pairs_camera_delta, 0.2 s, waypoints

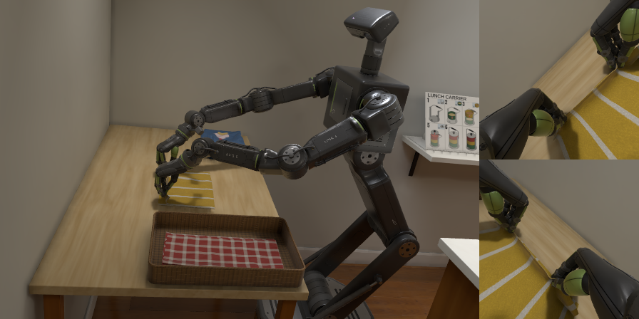R -280 39 1628, -10 97 22, -88 1 -48, 0, tips 16 42 125, 22 52 126, 6 49 126, -12 47 121, -28 49 109. L -257 108 1466, -21 90 38, 97 23 -1, 0, tips 14 -47 123, 22 -49 125, 2 -47 125, -13 -47 122, -27 -49 110. Base. Camera 722, 13 -92 -38

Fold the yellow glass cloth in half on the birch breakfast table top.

R: position x=-2 y=+2 z=+4 rotation rx=+0.0 ry=+0.0 rz=+0.1 thumb thumb_x=+3 thumb_y=+33 thumb_z=-16 index index_x=-3 index_y=-21 index_z=-9 middle middle_x=-1 middle_y=-10 middle_z=-6 ring ring_x=+0 ring_y=+0 ring_z=+0 little little_x=+0 little_y=+1 little_z=+0 | L: position x=-2 y=+3 z=+2 rotation rx=-0.5 ry=+4.1 rz=+2.9 thumb thumb_x=+5 thumb_y=-27 thumb_z=-15 index index_x=-3 index_y=+18 index_z=-8 middle middle_x=+2 middle_y=+9 middle_z=-5 ring ring_x=+0 ring_y=-1 ring_z=+0 little little_x=+0 little_y=+0 little_z=+0 | base forward=+0 left=+0 turn_left=+0.0
